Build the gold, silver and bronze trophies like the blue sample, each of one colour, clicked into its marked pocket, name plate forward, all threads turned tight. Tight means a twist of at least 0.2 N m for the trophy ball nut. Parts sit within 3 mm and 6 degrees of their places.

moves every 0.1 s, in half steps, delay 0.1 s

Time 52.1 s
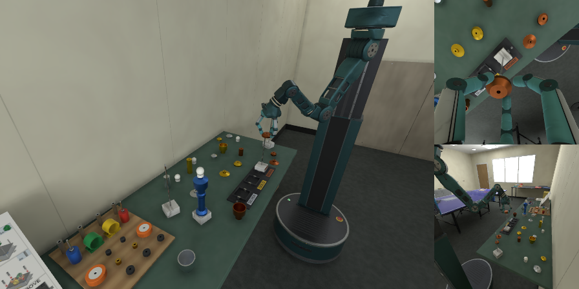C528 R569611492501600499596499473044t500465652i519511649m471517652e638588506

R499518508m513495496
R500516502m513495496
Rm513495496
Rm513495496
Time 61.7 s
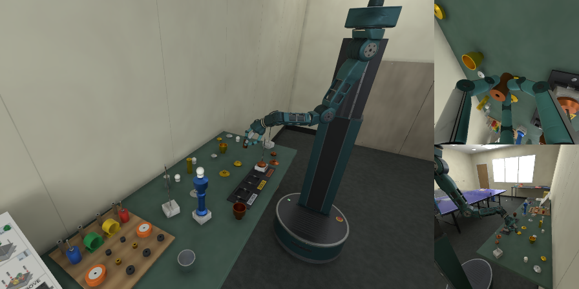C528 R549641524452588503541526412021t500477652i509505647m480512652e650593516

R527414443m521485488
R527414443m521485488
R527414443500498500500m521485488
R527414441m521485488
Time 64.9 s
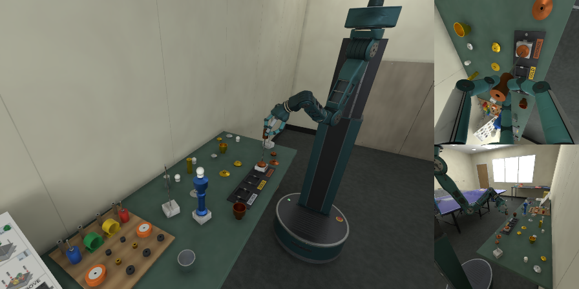C528 R569610492458591501544522413021t500477652i509505647m480512652e651593505

R498534500t499514494m514485491
R498550500t499514494m514485491
R500560500t499514494m514485491
R500574500t499514494m514485491
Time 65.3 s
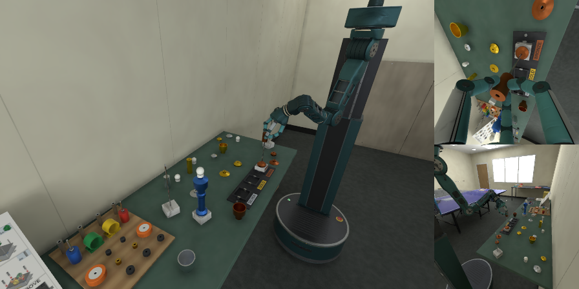C528 R568616491458591501544522413021t500477652i509505647m480512652e653593506

R500584500t499514494m514485491
R502588500t499515494m515484491
R500586500t499514494i500500501m514485491
R500576500t499516493i498499499m516483490
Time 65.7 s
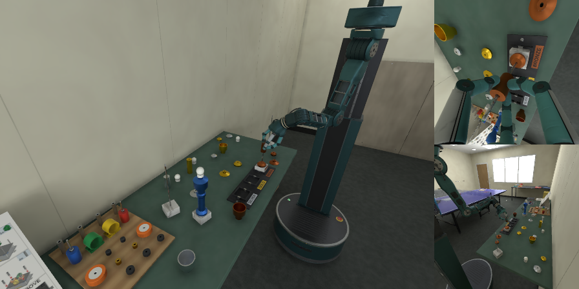C528 R569633492458591501544522413021t500477652i509505647m480512652e657595509

R500562500t499517492i495497497m518482488
R502546500t499519491i493496496m520481487
R500530500t499519491m520481487
R500516500t499514494i501500500m512485492
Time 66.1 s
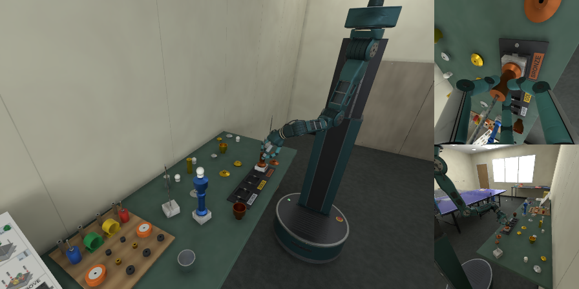C528 R569647492457591501544522413021t500477652i509505647m480512652e658595509

Rt499513494m512485492
Rt499514494m514484492
Rt499514494m514484491
Rt499511496m512489494
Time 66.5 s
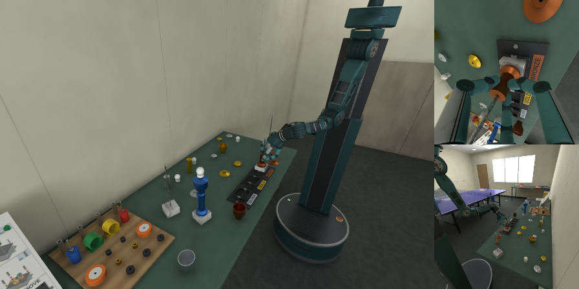C528 R569649492457590501544522413022t500477652i510505647m480512652e658595509

Rt500504499m504496498
Rt500499500m499500500
Ri501501500m499501500
Rt500499499i502501500m499501499
R500500500t500498499i503502500m499501499
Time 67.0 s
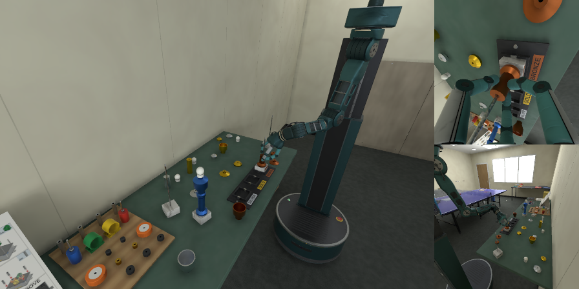C528 R569649492457590501544522413025t500475653i510506647m478513653e658595509

Rt500494500i508505502m496503500
Rt500491500i513508503m492504500
Rt500494501i513508504m495503501
Rt500498500i510506503
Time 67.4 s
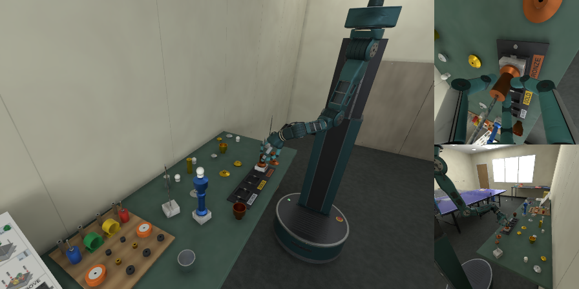C528 R569649492457591501544522413037t500469652i517510649m474515652e658595509

R504498501i506504502
R520496499
R541492498
R555490498
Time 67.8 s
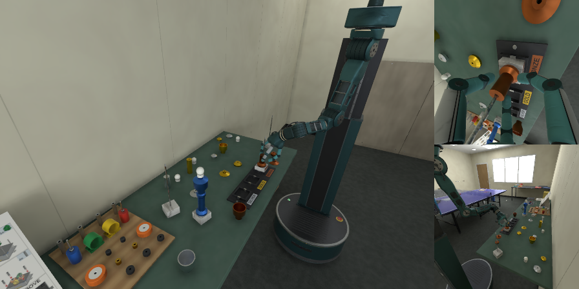C528 R570648491458591501544521413049t500467652i527516652m471517653e659595510

R557490501
R545494507498504498500
R530498513497510493500
R522504528496518489500
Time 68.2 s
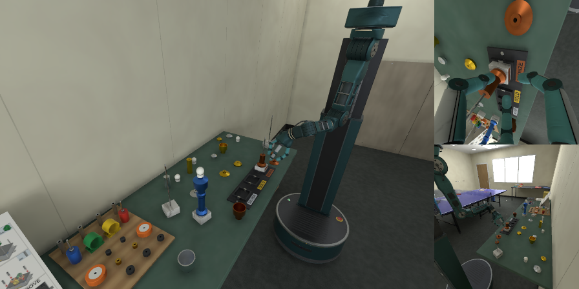C528 R581647492458591501543521412049t500467652i528516652m471517653e667597514

R520508542494524485500
R519510558495530483500
R518508566493532483500
R518508570493532483500
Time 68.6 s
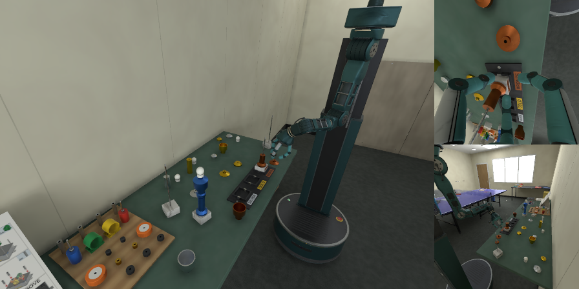C528 R586648500467594504530514406049t500467652i528516652m471517653e667597515

R515510571495532483500
R513512571495534483500
R513512571493534481500
R515510571493532483500
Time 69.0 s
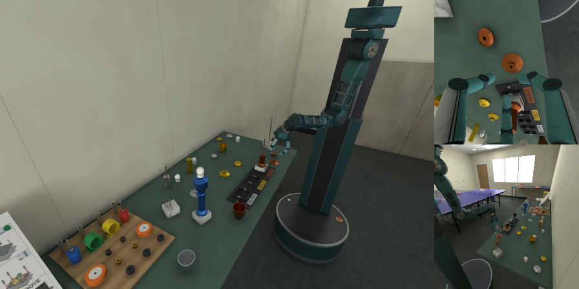C528 R590650515480598505508506401049t500467652i528516652m471517653e665597516

R515510571495532483500
R514512565495530483500
R512512556494528485500
R508510540496524489500
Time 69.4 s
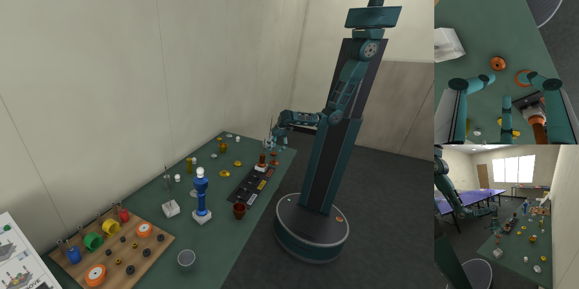C528 R593653529493600502485501401049t500467652i528516652m471517653e660596518

R506510525497518491500
R502516512
R501522504
R500518500500500500500
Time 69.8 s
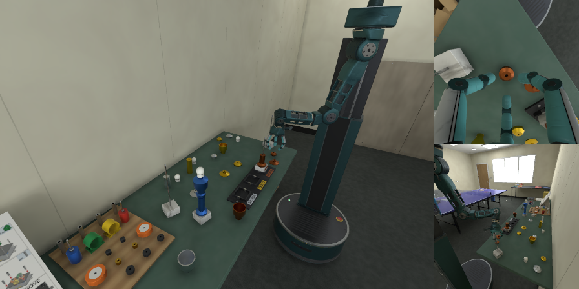C528 R595656536500600500473500404049t500467652i528516652m471517653e656595520

R500510498
hold
hold
R500500500
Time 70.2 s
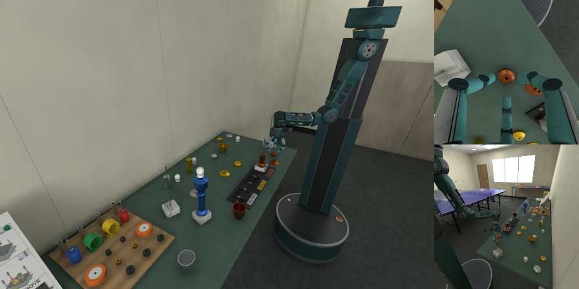C528 R595658535500600500473500404049t500467652i528516652m471517653e656595520

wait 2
R500512500
R500526500
R498534500
R498534500
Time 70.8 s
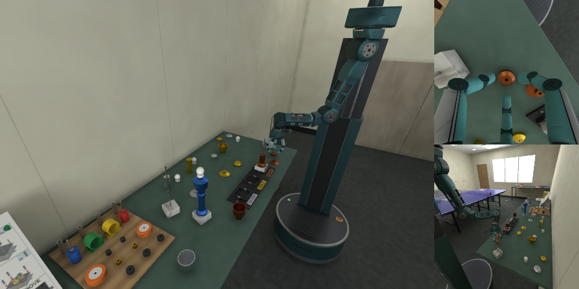C528 R595661535500600500473500404049t500467652i528516652m471517653e656595520

R500530500
R502522500
R500512500
hold
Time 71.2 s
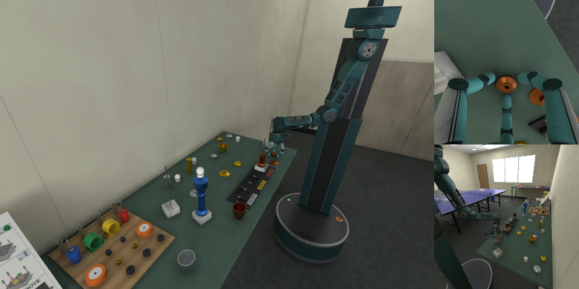C528 R595667536500600500473500404049t500467652i528516652m471517653e654595520

R500500500
hold
R502500500500500498500t500503500i498499500m503498499
Rt500508500i494496500m508495499
Rt500504500i498499500m503499499
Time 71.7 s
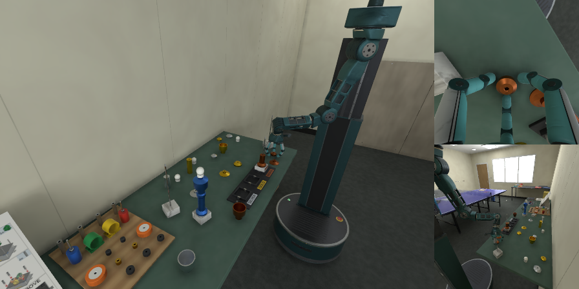C528 R595667536500600500473500404046t500469652i527516652m473516652e654595520

Rt500504498i494496498m507496498
Rt500502500i499499500m501499500
Rt500504501i497498501m502499501
Rt500500501i499500500m501500500
Rt500505497i491495496m509495496
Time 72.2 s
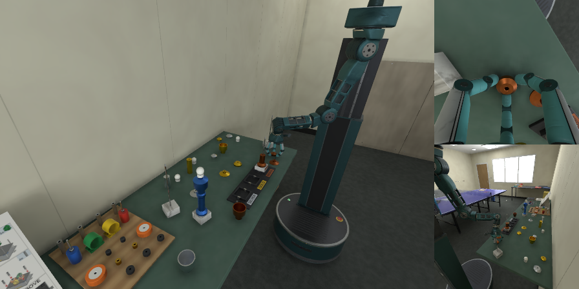C528 R595667536501600500473500404035t500475653i523513652m477513652e654595520

Rt500510494i484491492m516491492
Rt500513494i483490491m517490491
Rm516491492
Rt500507498i490494496m510495496
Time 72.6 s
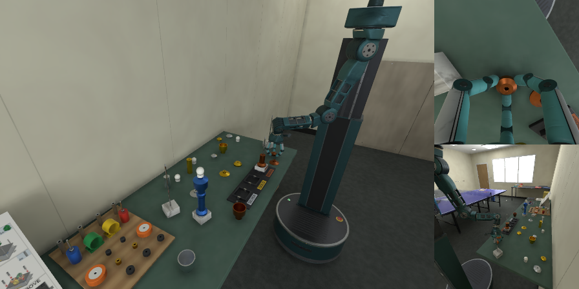C528 R595667536501600500473500404031t500476651i521512651m480512651e654595520

R498496500
R496484497500498500500t500507497
R493468495500494500500
R484452487500486500500
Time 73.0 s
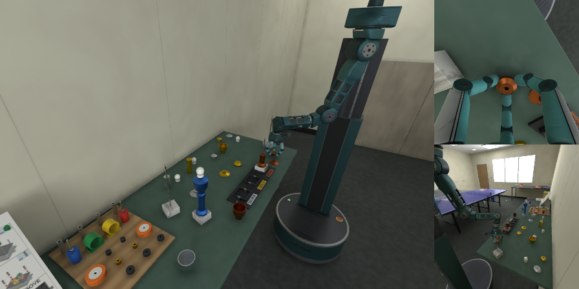C528 R594665535501600500474500404032t500475651i521512651m479512651e654595520

R475438478500476500500
R462424468500468500500
R455416461500464500500
R452412456498462502500
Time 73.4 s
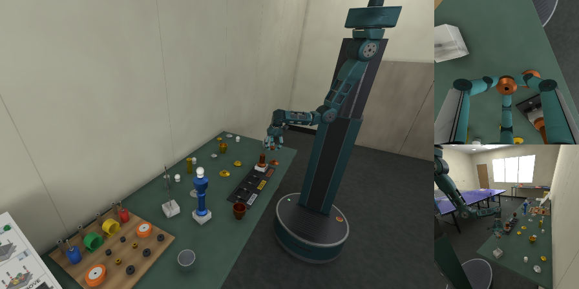C528 R588651530500600500492500400032t500475651i521512651m479512651e653594518

R452410454498462502500
R452410456498464500500
R452410456500464500500
R454412454500462502500
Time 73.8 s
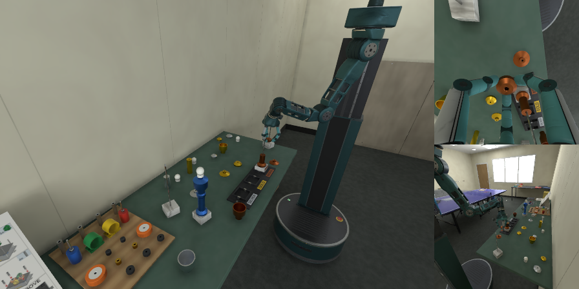C528 R578633521500600499519499402032t500475651i521512651m479512651e646592515

R455412453500462502500
R459416449498462502500
R464422446498462502500
R471434439500462502500
